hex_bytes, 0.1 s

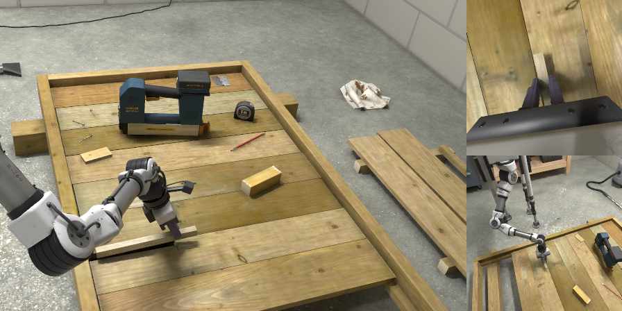R -36 1032 1050, 39 91 10, 34 -5 -94, 19. Camera 1224, 7 59 80, 99 -11 0

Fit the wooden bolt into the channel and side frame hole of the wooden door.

7F880180D800800800FFF
